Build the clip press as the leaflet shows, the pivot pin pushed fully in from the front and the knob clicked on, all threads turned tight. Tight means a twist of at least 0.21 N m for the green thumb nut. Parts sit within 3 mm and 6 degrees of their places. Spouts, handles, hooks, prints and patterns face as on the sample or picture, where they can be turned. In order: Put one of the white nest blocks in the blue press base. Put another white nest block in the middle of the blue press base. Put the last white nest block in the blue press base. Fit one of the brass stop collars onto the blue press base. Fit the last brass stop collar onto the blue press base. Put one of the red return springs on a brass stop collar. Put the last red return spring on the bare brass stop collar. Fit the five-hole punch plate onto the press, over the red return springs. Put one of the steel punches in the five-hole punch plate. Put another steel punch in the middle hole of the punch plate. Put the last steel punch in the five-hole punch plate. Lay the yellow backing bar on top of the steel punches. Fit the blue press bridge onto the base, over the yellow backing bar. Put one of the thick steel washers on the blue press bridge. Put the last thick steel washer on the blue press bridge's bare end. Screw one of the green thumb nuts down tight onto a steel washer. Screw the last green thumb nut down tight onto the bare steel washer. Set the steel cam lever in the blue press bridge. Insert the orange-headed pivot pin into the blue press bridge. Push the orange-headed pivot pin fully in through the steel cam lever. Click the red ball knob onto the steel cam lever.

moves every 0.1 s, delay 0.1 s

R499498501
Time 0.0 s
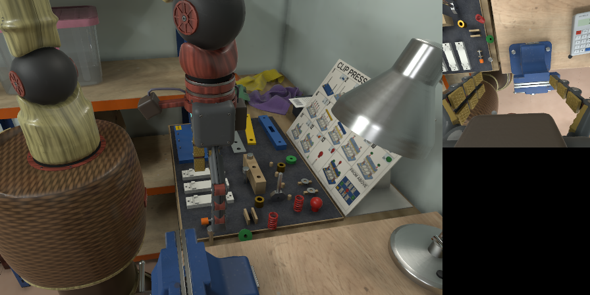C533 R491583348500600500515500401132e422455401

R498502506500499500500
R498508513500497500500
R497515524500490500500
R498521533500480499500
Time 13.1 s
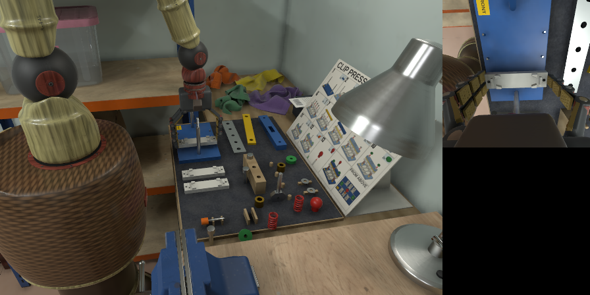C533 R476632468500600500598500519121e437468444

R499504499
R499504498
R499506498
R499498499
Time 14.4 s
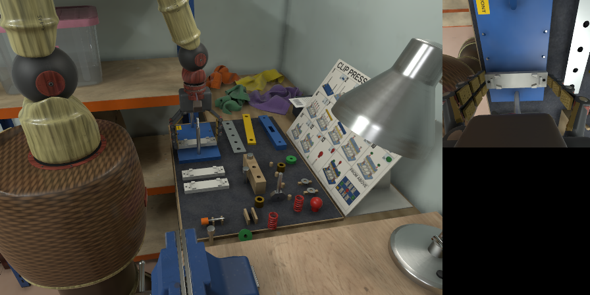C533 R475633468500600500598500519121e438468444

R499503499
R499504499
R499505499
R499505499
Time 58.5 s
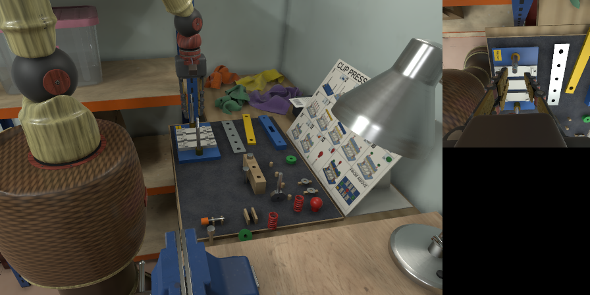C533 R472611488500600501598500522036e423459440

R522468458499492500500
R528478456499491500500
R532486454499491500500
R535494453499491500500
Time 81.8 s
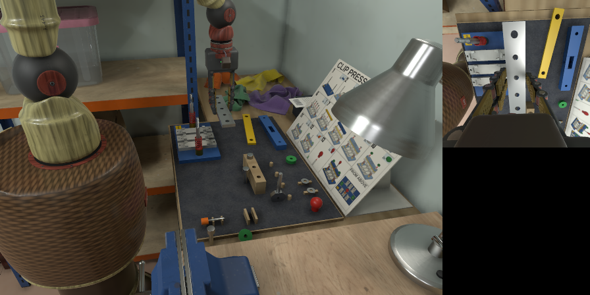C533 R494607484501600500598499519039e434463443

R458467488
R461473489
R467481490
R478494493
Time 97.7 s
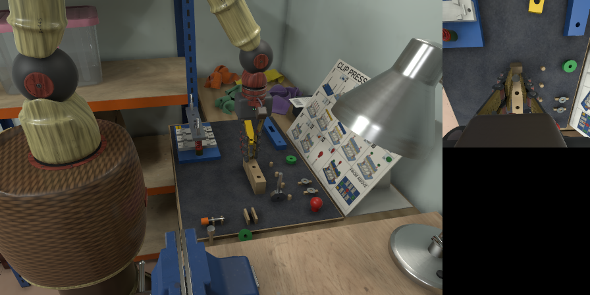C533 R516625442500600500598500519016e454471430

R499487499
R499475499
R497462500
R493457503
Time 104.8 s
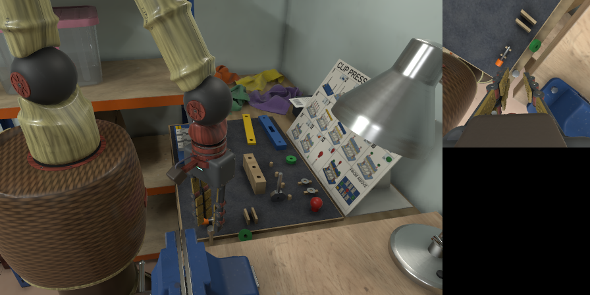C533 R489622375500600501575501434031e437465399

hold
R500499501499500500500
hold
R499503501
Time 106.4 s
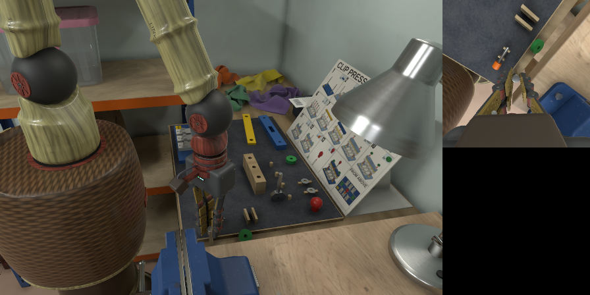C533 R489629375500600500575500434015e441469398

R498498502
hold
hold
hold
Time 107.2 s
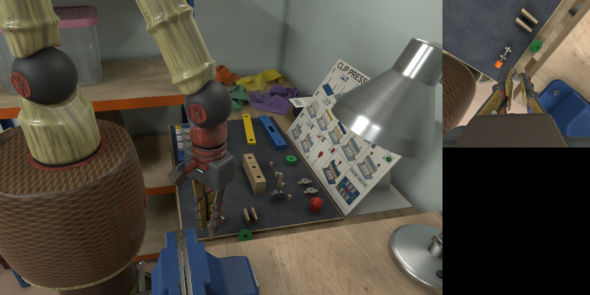C533 R489621376500600500575500434015e435464401

R496451523500494500500
R494457534500491500500
R493466544500489501500
R492474549501488501500
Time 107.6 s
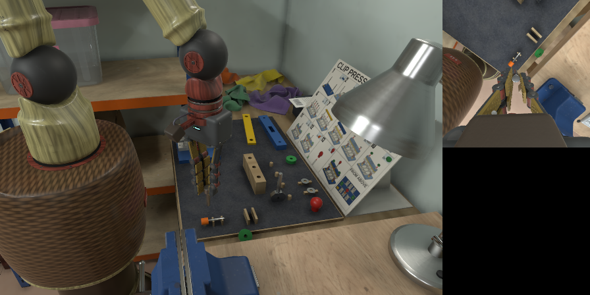C533 R487605386501600499581499441015e423458409

R492481553501487501500
R491486554502487500500
R491488555502487500500
R491488555502488500500
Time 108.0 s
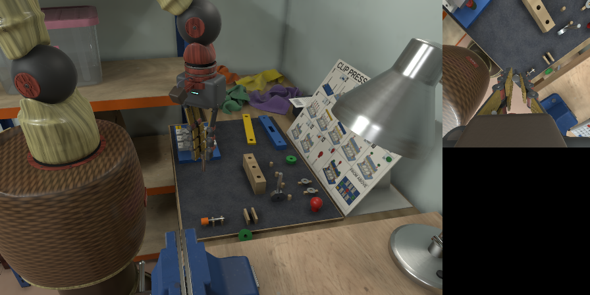C533 R484597410501600499591499458015e409454418

R491488555501488501500
R491488555501488500500
R491488555502487500500
R491487555502487500500
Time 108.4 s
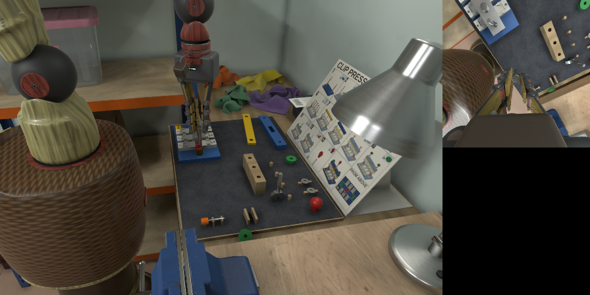C533 R480592432501600498597499474015e403453420

R492487554502488501500
R492488554502488501500
R492488554502488501500
R491488555501487500500
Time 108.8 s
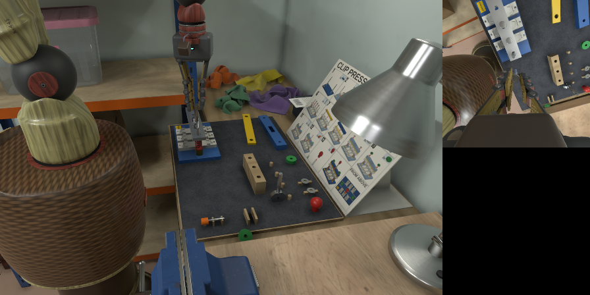C533 R478588452501600499599499489015e403452420

R491489555501487500500
R491491555502488501500
R491498554502488501500
R492509551501488501500
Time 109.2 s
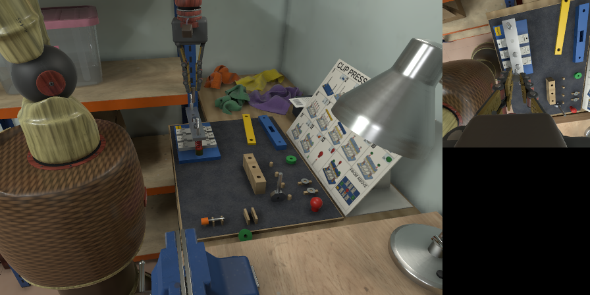C533 R474585477500600499600500508015e407452426

R494524541501490500500
R496534529502493500500
R497534514
R498525504
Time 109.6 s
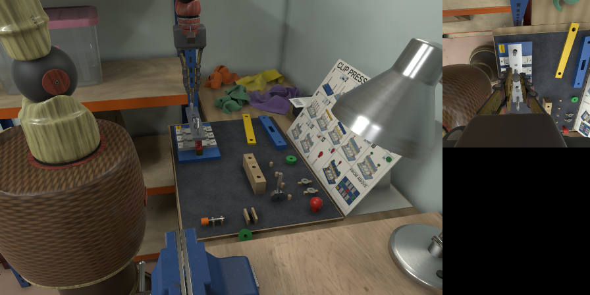C533 R472595490500600499598500518015e415455434

R498514499501499500500
R499504499
R499499499500500500500
hold
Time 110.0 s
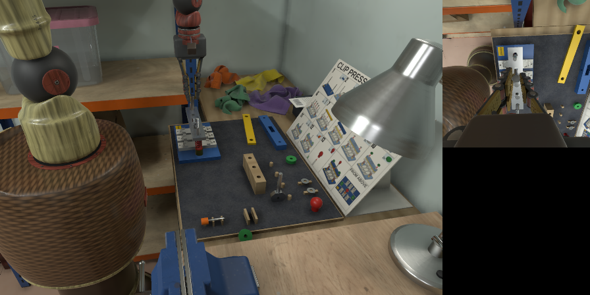C533 R472600490500600500598500519015e418457438

R499499499
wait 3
R500499498
hold
hold
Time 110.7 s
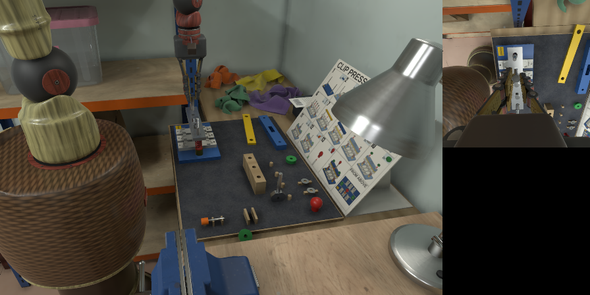C533 R472601490500600500598500519015e418457438

R499498498
hold
R498499498
R499502499500500499500
R499504499
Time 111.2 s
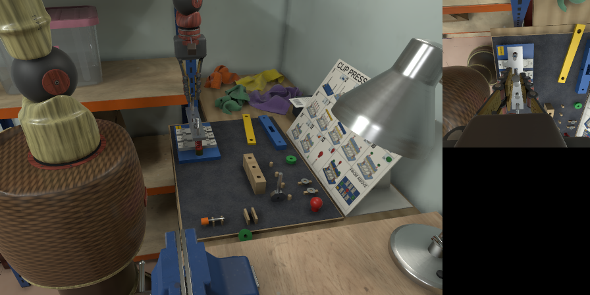C533 R472601490500600500598500519015e418457438

R499504499
R499503499
R499503499
R499504498
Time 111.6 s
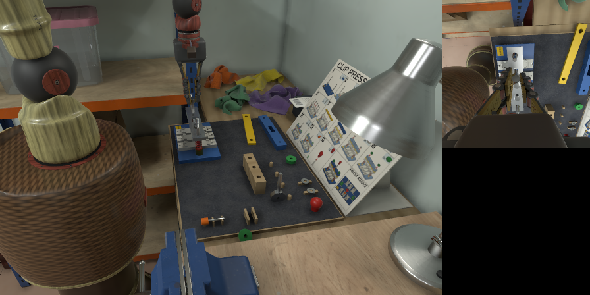C533 R472603490501600500598499519015e419458439

R499504499
R499504499
R500503499
R500502499
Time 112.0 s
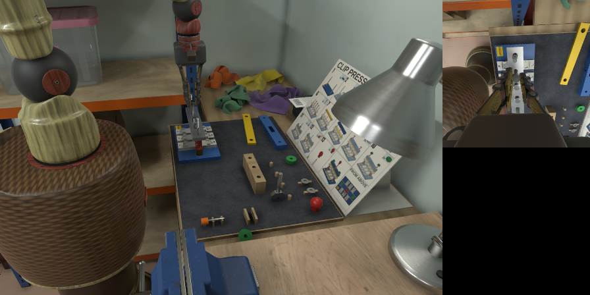C533 R472606490501600500598499519015e421458440

hold
hold
hold
R498509498
R499519499500500500512
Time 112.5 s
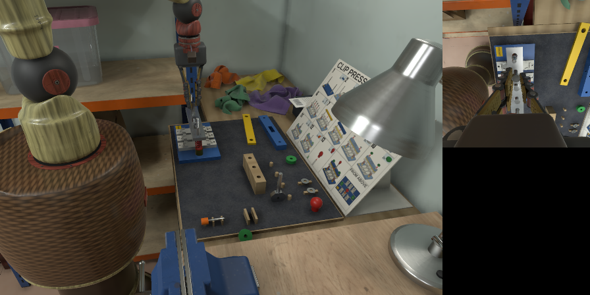C533 R472606490501600500598499519015e421459441

R499521499
R500515500
R499507498
hold
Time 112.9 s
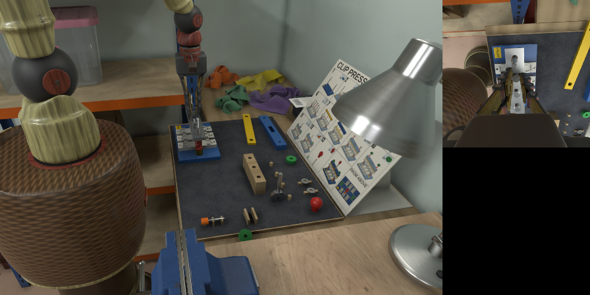C533 R472614490501600500598500519015e425462445

hold
R498499499
hold
R499499499
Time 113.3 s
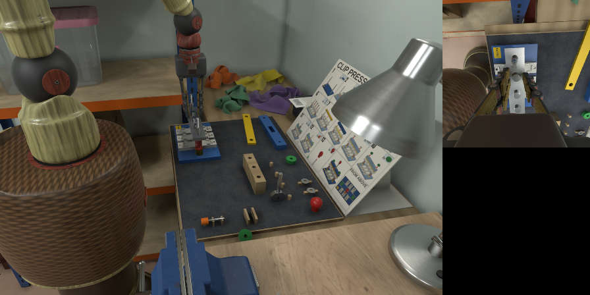C533 R472615490501600500598499519027e425462445

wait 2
R499489499500500500515
R500478499
R506468501500501499500
R513467502500502500500
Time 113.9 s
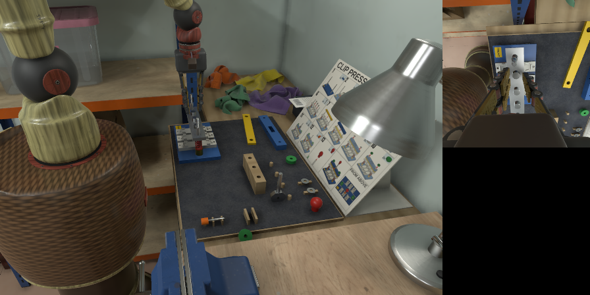C533 R472608490501600500598499518032e422459441

R527480506500503500500
R538497508500503500500
R546511511500504500500
R549515511500504500500
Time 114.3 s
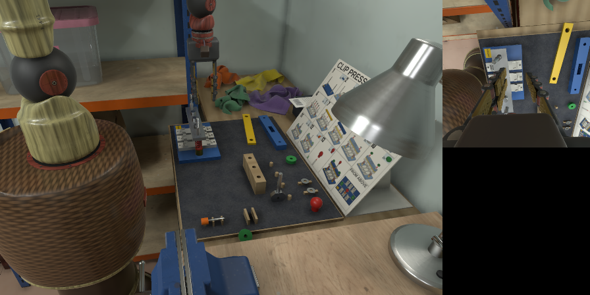C533 R487605494500600500599500514042e430461445

R549517511500504500500
R548517511501504499500
R548518511501504499500
R546521510501504499500
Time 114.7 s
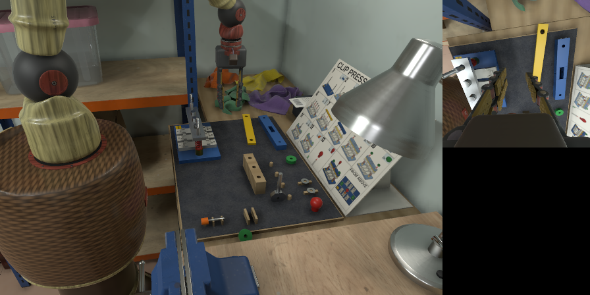C533 R507613499499600500600501508042e446470453

R538529508500504499500
R527536506500504499500
R514534503
R505525501
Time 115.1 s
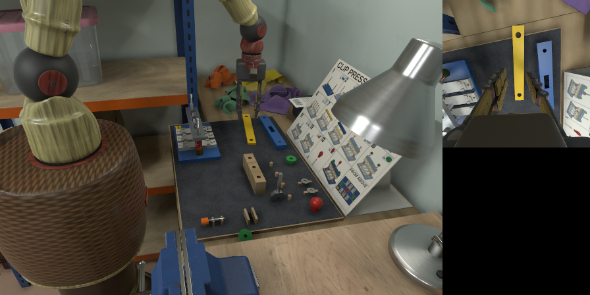C533 R519626502499600499600501503042e458482460

R500512499
hold
hold
hold
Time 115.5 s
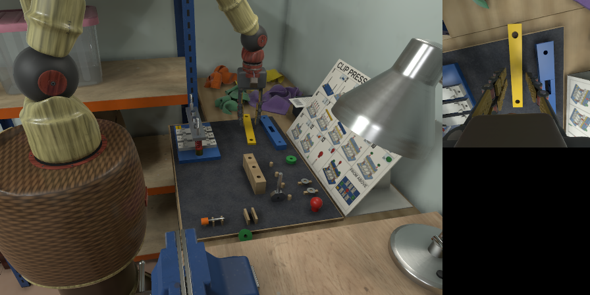C533 R519630502500600500600500503042e460483460

hold
R499506500
R499512500500501500475
R499514500
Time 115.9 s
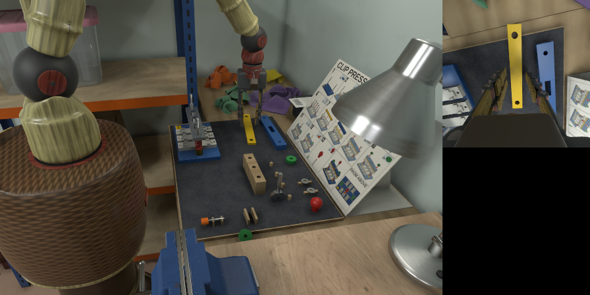C533 R519632502500600500600500503042e460484461

R500510500
R499505499
hold
hold
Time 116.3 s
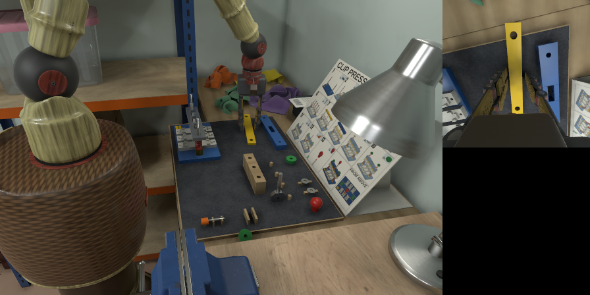C533 R520636502500600500600500503035e462487462

hold
hold
hold
R498489498
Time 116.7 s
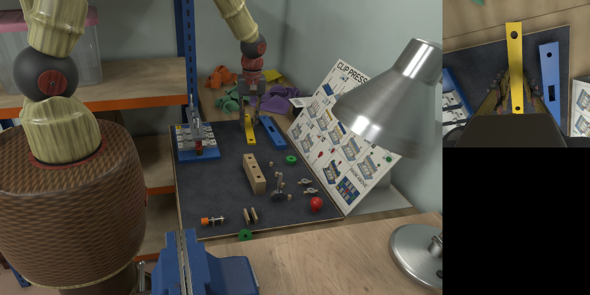C533 R520636502500600500600500503028e462487462

R494479496
R484468491501498499500
R471463485500497500500
R464461481500496500500
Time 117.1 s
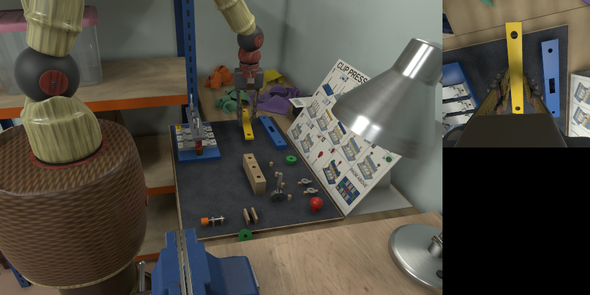C533 R515628500500600500600500504027e458482459

R461462481500496500500
R461465481500496501500
R461466481499496501500
R461465480499496501500
